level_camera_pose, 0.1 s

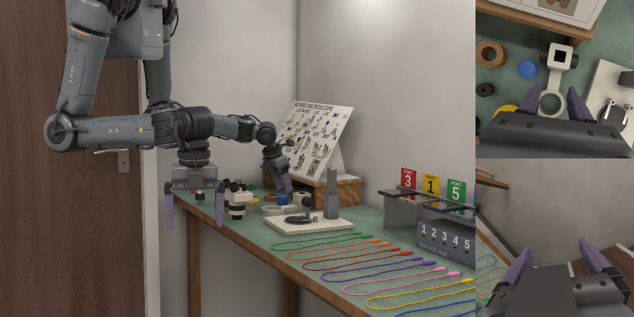R -92 334 1231, 0 100 0, -99 0 -15, 94. L 163 437 2063, 31 93 17, 47 0 -88, 49. Base. Camera 528, 0 16 99, 100 0 0
R477583558500600500401500485094 L541609766531593517547500412049 B500500500

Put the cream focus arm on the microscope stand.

L542614767531593517547500412049
